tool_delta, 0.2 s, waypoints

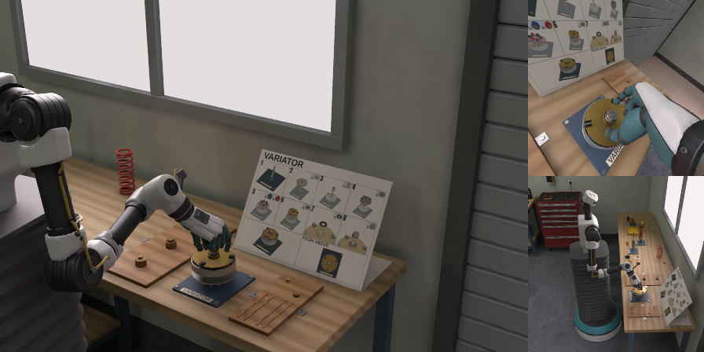R -134 911 1648, 5 96 28, 98 0 -18, 34, tips 12 14 124, 18 83 126, 7 43 70, -10 40 61, -21 40 55. Base. Camera 1028, 0 40 92, 100 0 0

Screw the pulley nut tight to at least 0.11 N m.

R506500481500499500506t502496500i498502500m500500503r500501504l500499505 B500500500
